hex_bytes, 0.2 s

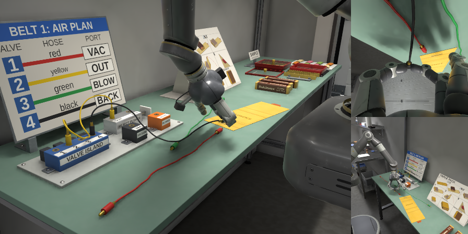R 153 341 945, 51 81 29, -35 -11 93, 6, tips 0 -17 159, 30 104 172, 0 12 161, -30 106 171. Camera 406, 0 34 94, 100 -1 0

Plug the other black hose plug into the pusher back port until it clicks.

8A890D6E686C9A8889FFF80082B7E28007CE8148007C47C28008077F9
